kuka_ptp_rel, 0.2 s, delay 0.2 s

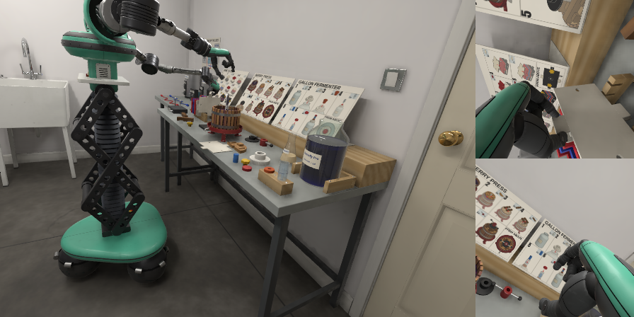R joints 33 87 -40 140 18 -53 78, 466 -258 1147, 51 0 -86, 86 0 51, 32, tips 15 14 124, 15 79 125, 6 44 74, -10 40 66, -22 39 59. L joints 51 22 -47 60 -8 -71 17, 656 327 971, 0 71 -70, -100 0 0, 13, tips 15 -26 124, 15 -64 125, 6 -44 63, -10 -42 56, -22 -42 51. Torso joints 379. Base. Camera -87 -1326 1184, 49 80 -35, 87 -49 10

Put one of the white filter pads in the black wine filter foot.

R: GRIP(32.3)
L: PTP_REL {A1 -2.33, A2 4.58, A3 3.75, A4 11.42, A5 1.53, A6 -6.67, A7 1.32}
L: GRIP(0.1)
